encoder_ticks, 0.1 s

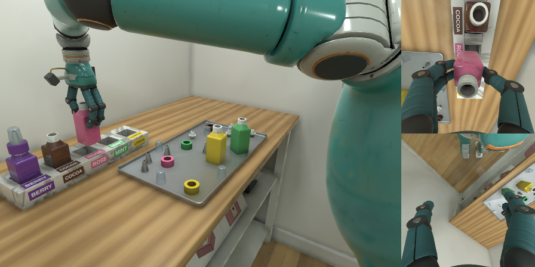R joints 111 53 -47 120 122 -108 12, 293 -83 1162, 0 0 -100, 0 100 0, 126, tips 0 -75 146, 12 74 147, -12 74 147. L joints 68 94 -65 68 -77 81 32, 440 616 937, 0 0 -100, 76 65 0, 40, tips 0 29 145, 12 -28 147, -12 -28 147. Torso joints 465. Base. Camera -246 528 1170, 87 -30 -39, -31 -95 3
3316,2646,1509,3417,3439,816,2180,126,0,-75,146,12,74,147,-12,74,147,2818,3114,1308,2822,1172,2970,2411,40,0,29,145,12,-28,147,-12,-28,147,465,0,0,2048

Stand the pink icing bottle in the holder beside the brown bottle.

3315,2647,1509,3417,3439,817,2180,126,0,-75,146,12,74,147,-12,74,147,2823,3094,1309,2767,1168,2981,2388,25,0,13,141,12,-16,144,-12,-15,144,465,0,0,2048
